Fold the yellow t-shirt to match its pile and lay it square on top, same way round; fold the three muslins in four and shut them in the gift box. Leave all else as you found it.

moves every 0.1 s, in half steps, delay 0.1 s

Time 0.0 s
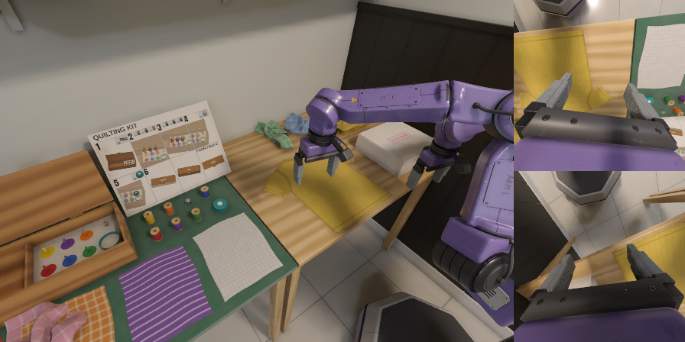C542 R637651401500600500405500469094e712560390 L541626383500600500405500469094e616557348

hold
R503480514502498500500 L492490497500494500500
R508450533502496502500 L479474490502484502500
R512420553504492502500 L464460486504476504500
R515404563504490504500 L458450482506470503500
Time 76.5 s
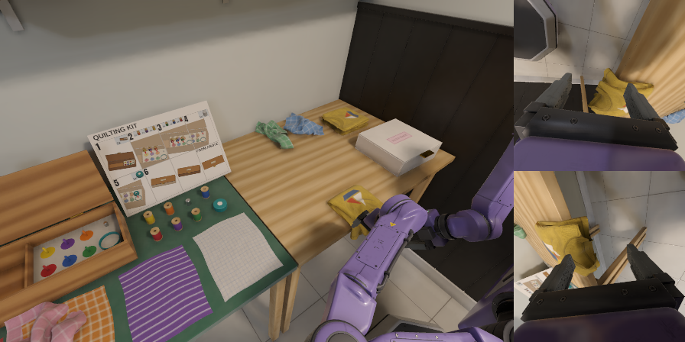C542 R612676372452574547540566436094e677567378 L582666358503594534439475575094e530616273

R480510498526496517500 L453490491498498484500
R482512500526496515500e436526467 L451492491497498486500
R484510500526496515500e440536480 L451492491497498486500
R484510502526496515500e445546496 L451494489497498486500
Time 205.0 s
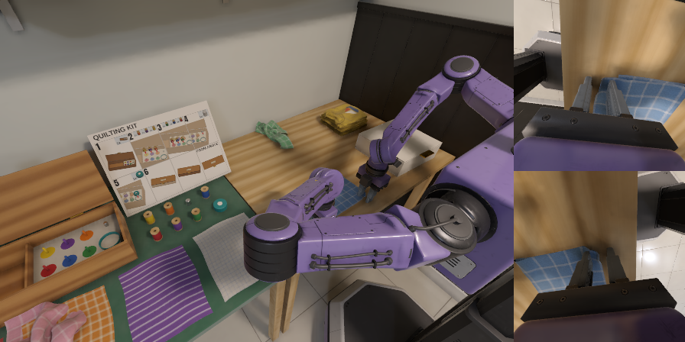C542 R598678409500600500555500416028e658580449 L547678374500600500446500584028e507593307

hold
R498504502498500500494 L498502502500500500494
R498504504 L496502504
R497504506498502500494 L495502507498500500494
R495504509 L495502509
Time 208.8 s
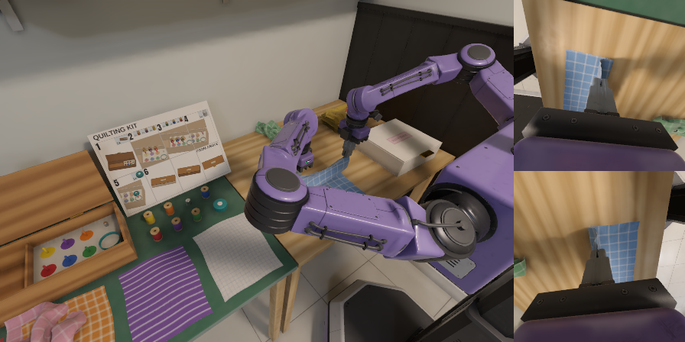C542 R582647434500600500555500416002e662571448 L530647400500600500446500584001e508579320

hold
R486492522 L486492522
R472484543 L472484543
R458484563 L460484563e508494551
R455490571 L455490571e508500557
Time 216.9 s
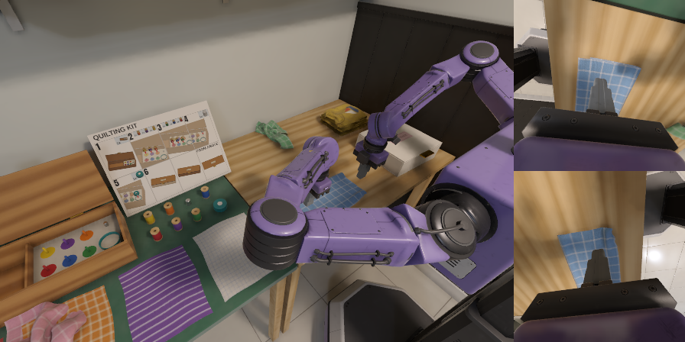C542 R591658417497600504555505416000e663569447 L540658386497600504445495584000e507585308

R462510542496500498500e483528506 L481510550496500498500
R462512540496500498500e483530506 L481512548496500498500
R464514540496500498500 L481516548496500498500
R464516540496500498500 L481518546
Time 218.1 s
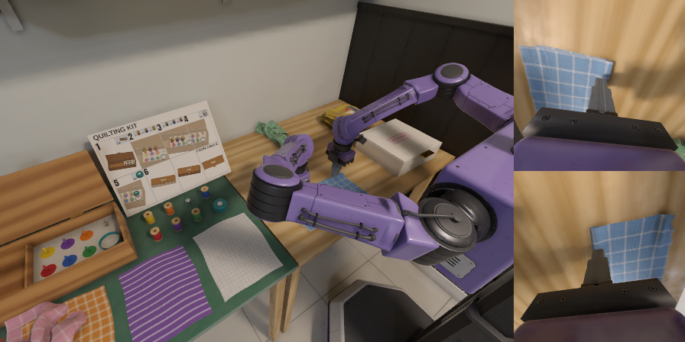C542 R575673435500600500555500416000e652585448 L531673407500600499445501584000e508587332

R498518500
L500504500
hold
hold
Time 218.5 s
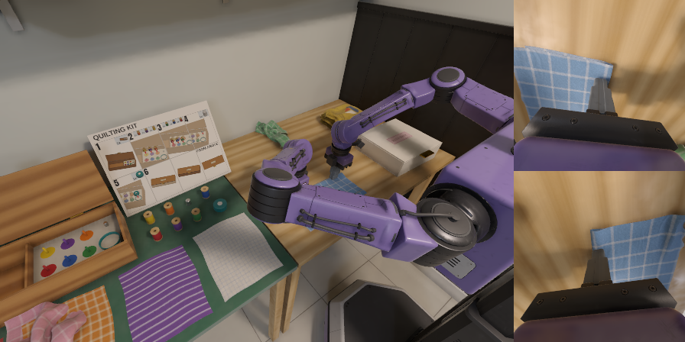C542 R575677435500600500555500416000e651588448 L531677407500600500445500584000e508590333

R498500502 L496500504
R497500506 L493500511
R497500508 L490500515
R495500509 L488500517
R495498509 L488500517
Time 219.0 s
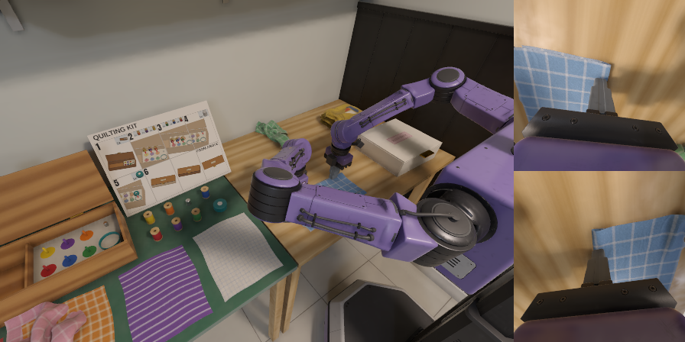C542 R574677436500600500555500416000e650588448 L530677408500600500445500584000e508590334

R495498509 L488500517
R495498509 L490498517
R495500509 L490498517
hold
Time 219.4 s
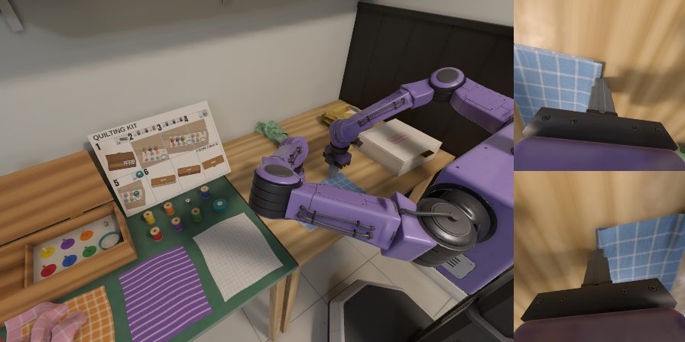C542 R574677437500600500555500416000e650588448 L528677411500600500445500584000e509590336

L495500509
hold
hold
hold
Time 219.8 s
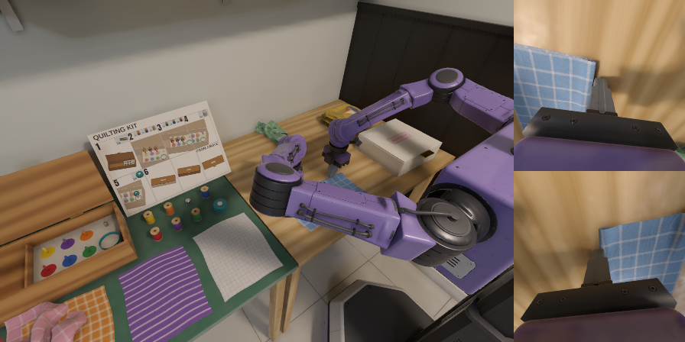C542 R573677438500600500555500416000e650588448 L527677413500600500445500584000e509590337

R502478498500500500527 L501476494500500500527
R505456493 L503456488
R510444485 L507444475
R519448472e521466504 L514450462e491482457
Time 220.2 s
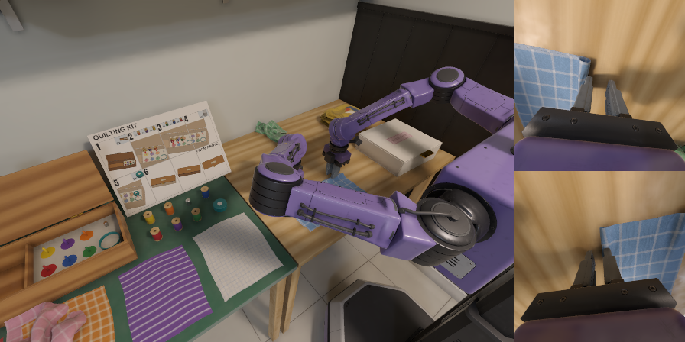C542 R573673438500600500555500416027e651585448 L527673412500600500445500584027e509588335

R528458457e523468504 L525460447
R536466446e525468503 L533468436
R540474437e522468502 L539476427
R543482433e520470500 L542482423
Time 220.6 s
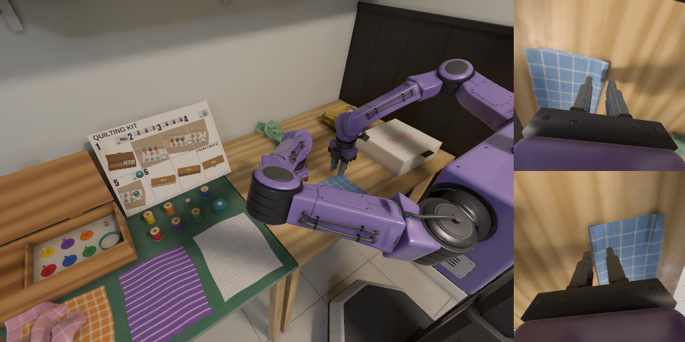C542 R578667431500600501555501416027e654580448 L531667404500600500445500584027e507586326

R545492431e514476499 L542490421
R545500431e510480497 L542496423
R545508429e506484497 L542504421
R545512429e502486496 L542510421
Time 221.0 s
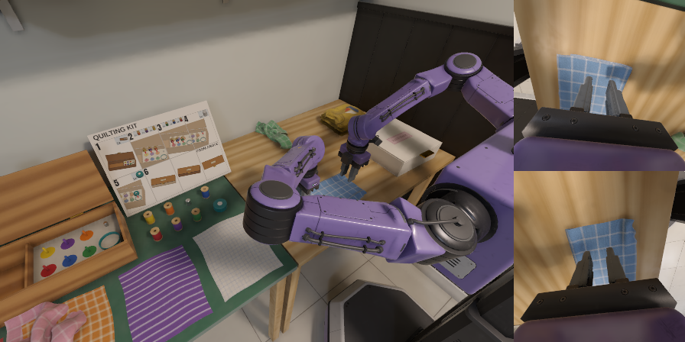C542 R584665422500600501555501416027e656577448 L537665393500600500445500584027e507586318

R543518431e495488494 L540516423
R538522438e491496495 L539522427
R531530450 L532530440
R522538465 L525538455
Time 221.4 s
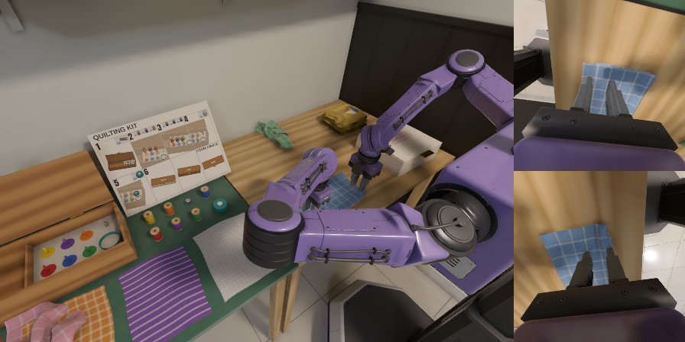C542 R590667411500600501555501416027e656575447 L543667381500600500445500584027e507588309

R514552478 L515552472
R509560487 L510562485
R505550493 L505552491
L502532498
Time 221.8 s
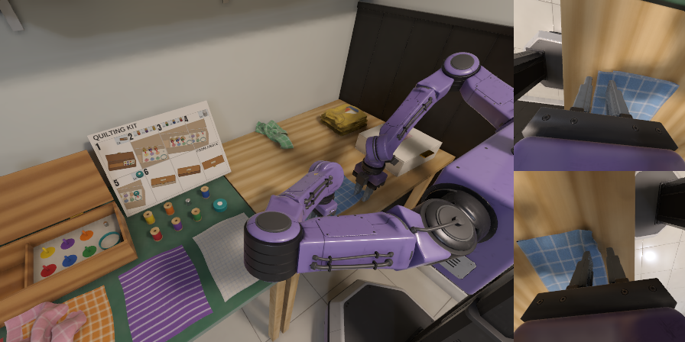C542 R593675406500600500555500416027e653577447 L546674375500600500445500584027e507592307

hold
hold
R500504500
hold
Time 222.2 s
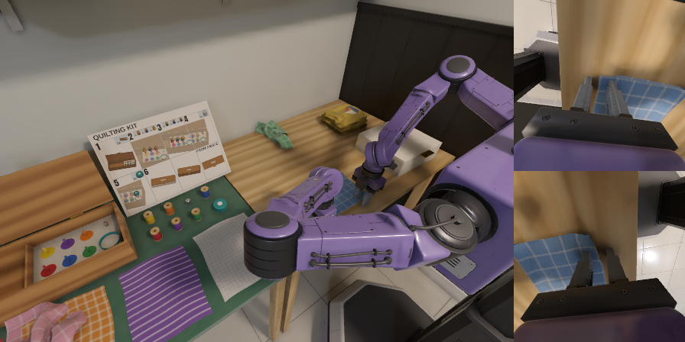C542 R594678406500600501555501416027e652579447 L546678375499600500445500584027e507592308

R498504502498500500494 L500502502500500498494
R496504504 L498502504
R495504507498500498494 L495502507500500498494
R495504509e502508504 L495502509
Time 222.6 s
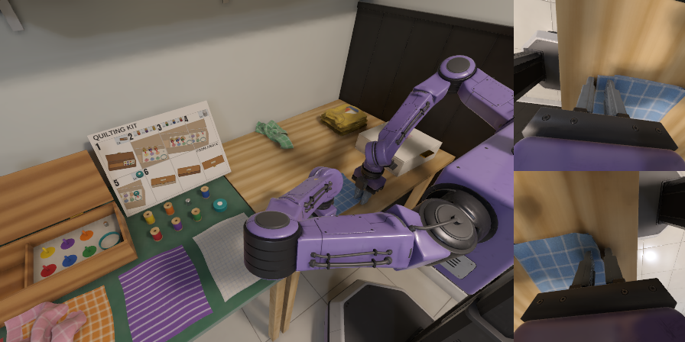C542 R593678406499600500555501416021e652579447 L546678375500600500445500584021e507592308

R495504509500500498495e500512504 L495502509500500500495
R495504509500500500500e502510504 L495502507
R497504506500500500497 L496502504500500500497
hold
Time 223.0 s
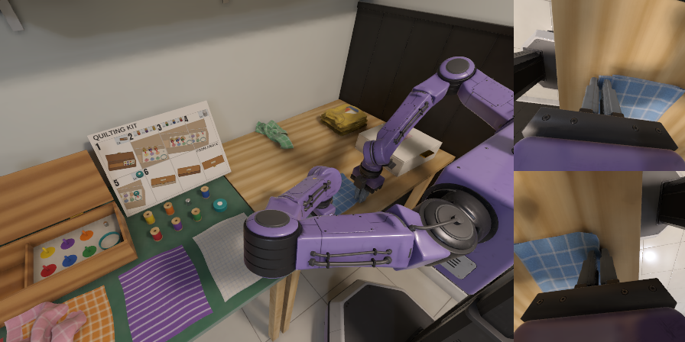C542 R593678407500600500555500416011e652580447 L546678376500600500445500584010e506592309

R500504502500500500497 L496504502498500500497
hold
R500504502
L498508498
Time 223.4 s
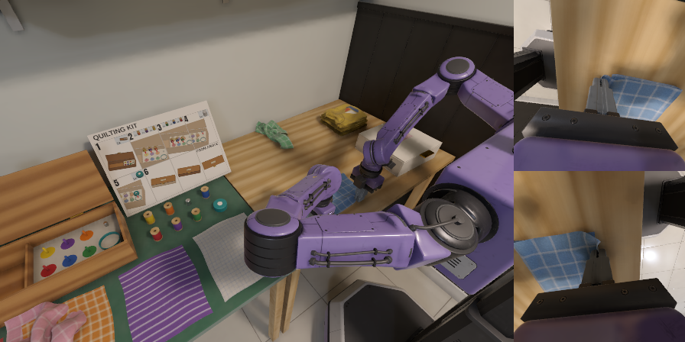C542 R592678407499600500555501416002e653580447 L546677377500600500445500584001e506592309

R500504502500500498497
R498500504 L496502498500500500497
R495474511 L491476507
R488444521500500500504 L484446518
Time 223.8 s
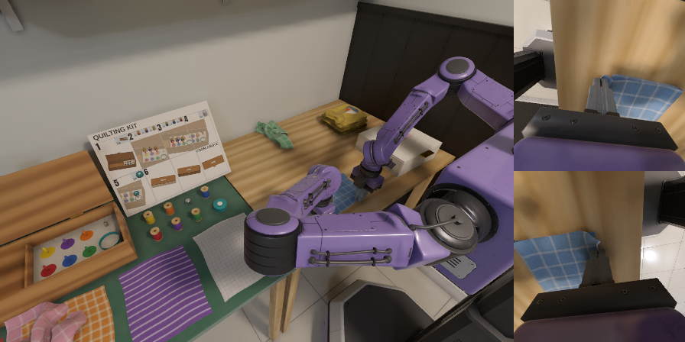C542 R592678407500600500555500416002e653580447 L546677377500600500445500584001e506592309

R481418532e528462501 L477420531500500500504
R476408541e528462499 L474408539
R471410547e522468498 L471410547
R466414556e518470496 L466414554
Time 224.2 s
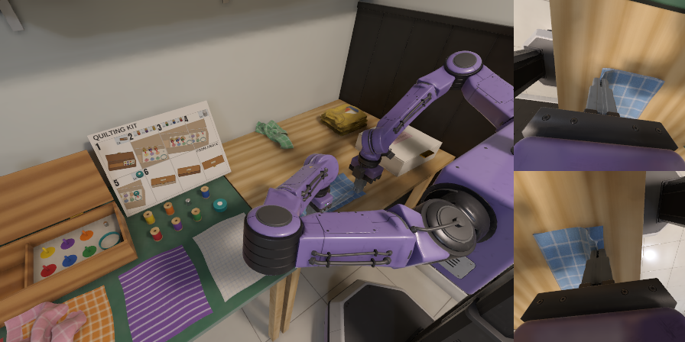C542 R589666412499600500555500416002e657574447 L542666381500600500445500584001e507587309

R460420561e510478495 L460422561
R457428567e506484495 L457428565
R455436571e498492496 L453436571
R452446578e489498495 L450444576
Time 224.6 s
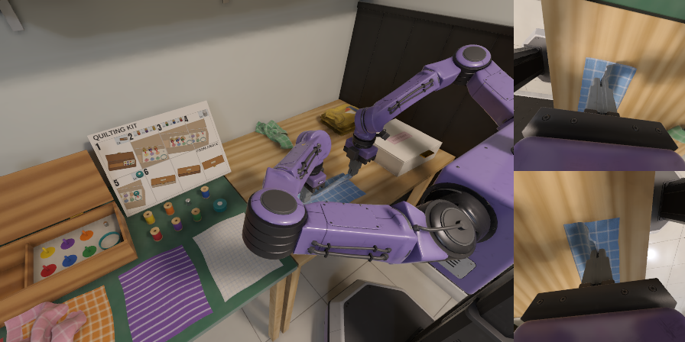C542 R584655420500600500555500416002e659571447 L537655389501600500445500584001e507583312

R448456582e481504494 L446454580
R447464584e473510493 L445464584
R445476586e467518493 L443476587
R445488588e459524492 L443490587
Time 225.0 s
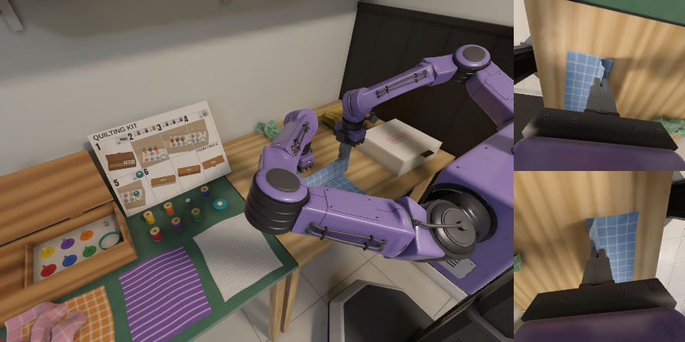C542 R576647432500600500555500416002e657572446 L529647402501600500445500584001e509579321

R445506588e455536493 L443506587
R445524588 L443524587
R446540582 L444540582e514526577
R450552578 L448554578e514538575
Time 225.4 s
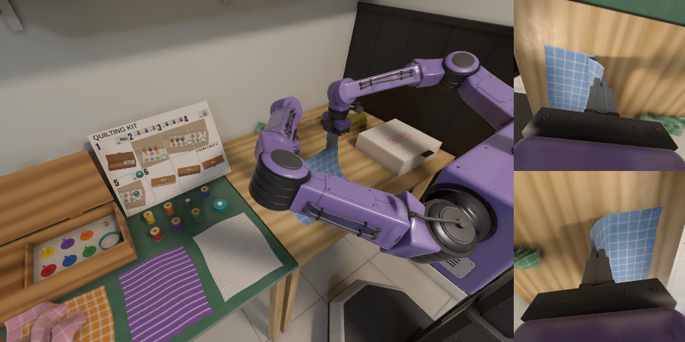C542 R567646446500600499555499416002e650576445 L520646415501600500445501584001e510578333

R453564571 L453566569
R457574567 L456576563
R460582561 L460582559
R466584554 L463584552
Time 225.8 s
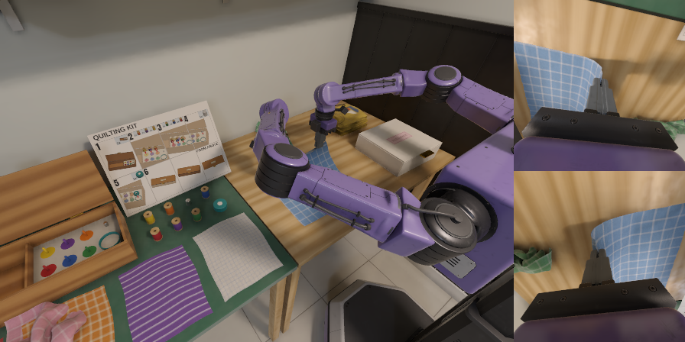C542 R559656459500600499555499416002e638589441 L512656428501600500445501584001e514586347

R476564539 L474564535
hold
L494516505
hold
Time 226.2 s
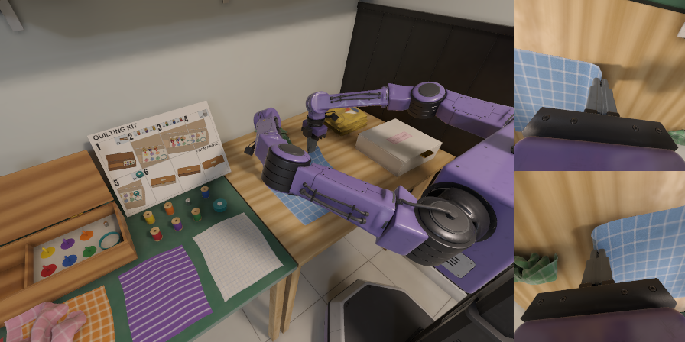C542 R555666465500600499555500416002e633595437 L508665434501600500445501584001e516590353

hold
L498502500
hold
hold
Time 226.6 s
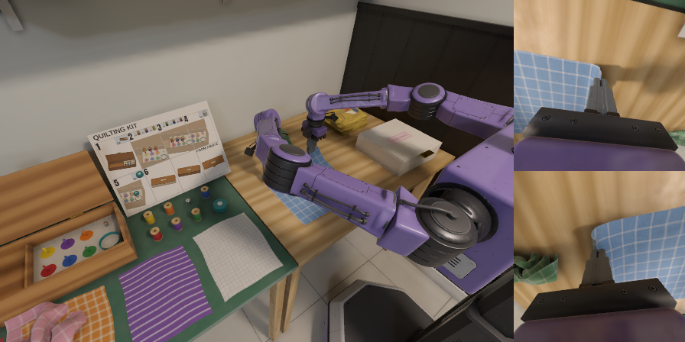C542 R555666465499600500555500416002e633596437 L508666434500600500445500584001e516591353

hold
R512482483 L510480481
R524466465e542462532 L520464466e480480460
R533454450 L529452451500500502500
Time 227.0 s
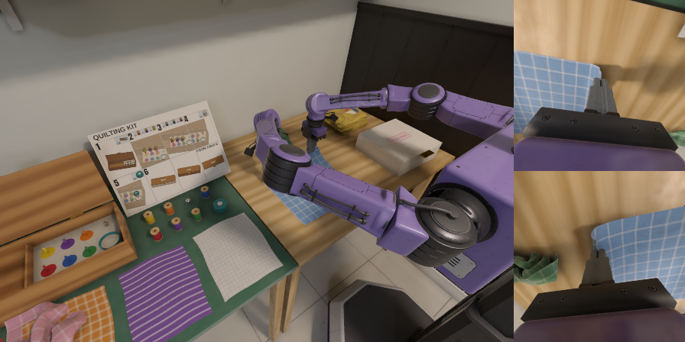C542 R555666465499600500555500416002e633595437 L508666434501600500445500584001e516590352

R538452446502500500500 L534454446
R536458446504500502500 L532460446502500504500
R535468450504500502500 L531468448504500504500
R535478450506500503500 L531476450506500503500
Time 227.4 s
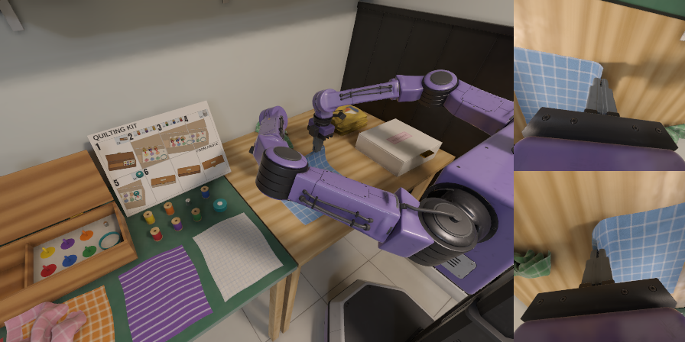C542 R561658456498600502555502416002e644585444 L514658425499600502445498584001e512585341

R535484450506500503500e542464516 L533484450506500503500
R537490448506500503500e540470514 L533490448507500505500
R537494448506500503500 L534494446507500505500
R537496448506500503500 L534498446507500505500
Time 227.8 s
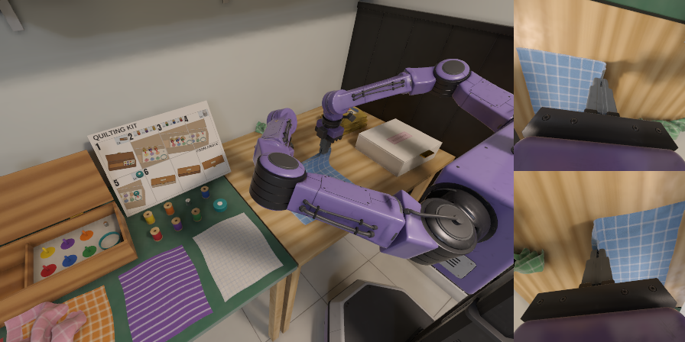C542 R565656449496600505555506416002e648580445 L518656419497600505445494583001e510583334

R536500446506500503500 L534500446505500506500
R535502448506500503500 L534504446504500504500
R535508448506500503500 L533508448506500503500e492508449
R535516450506500503500 L533516448507500505500e493516452
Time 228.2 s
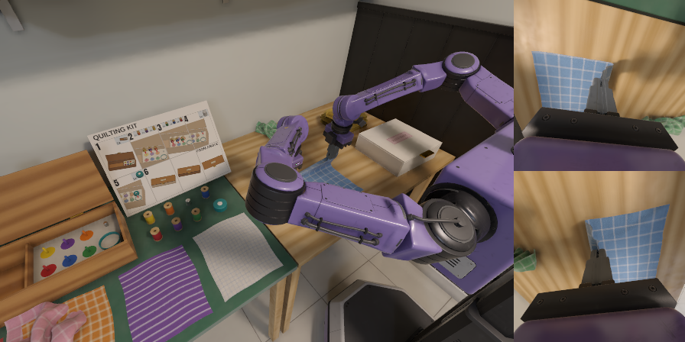C542 R570655441494599508554510417002e653575446 L523655410494599509445489583001e508582326

R533522452508500503500 L531522450507500505500
R531528452508500503500e508492501 L531526452507500505500
R531530454509500505500 L529530455507500505500
R530534457507500505500 L527532455507500505500
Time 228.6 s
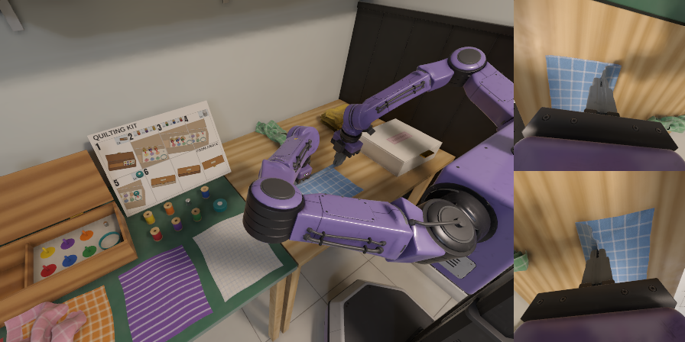C542 R575658433492599512554515417002e655573446 L528658403492599513446485583001e507584318

R530536459507500505500 L528536457507500505500
R528538459506500503500 L528540457507500505500
R528540461506500503500 L526542459506500503500
R526544461506500503500e485506496 L524544461506500503500
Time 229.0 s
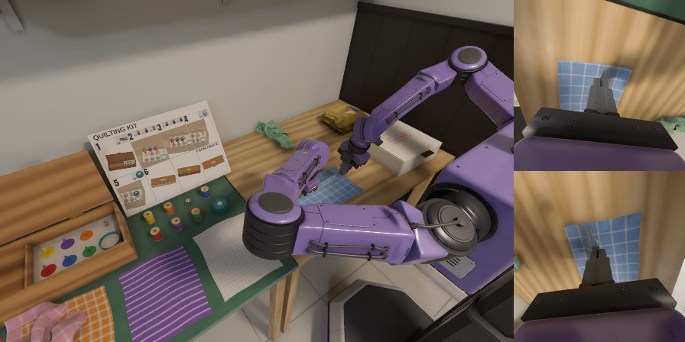C542 R580664427489598516553520418002e656572446 L533664396489598517446480582001e507587313

R524546463506500503500e483508496 L522546463506500503500
R524550465506500503500e477514494 L522548465505500506500
R523550467506500503500e475512493 L521548468505500506500
R516538476e481512496 L516536476
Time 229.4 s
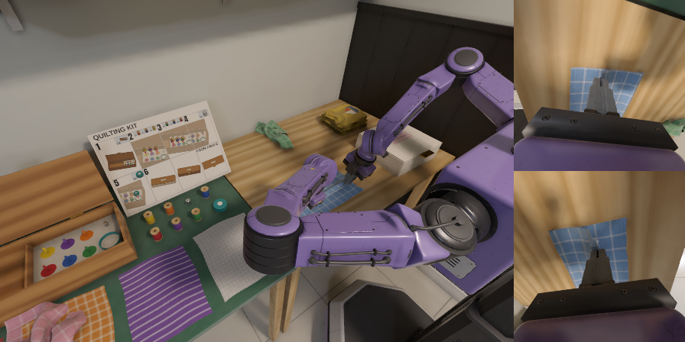C542 R584671421487597519553524419002e653573445 L536671390487597520447476581001e507590308

hold
R504508496
hold
hold
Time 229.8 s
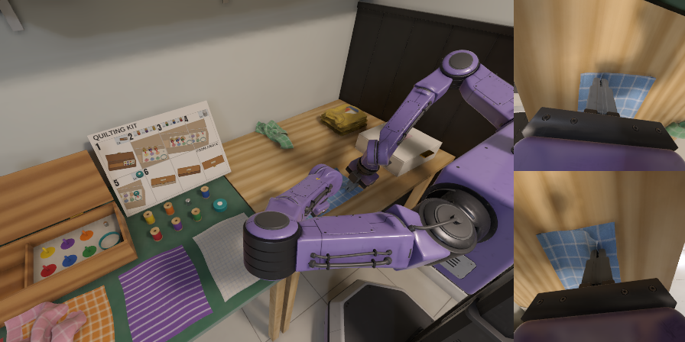C542 R586675418486597521553526419002e651574445 L538675387486597521447474581001e507592308

hold
R506502495 L503502494
R509502491 L509502489
R513502487 L512502483
R512500485 L512500483
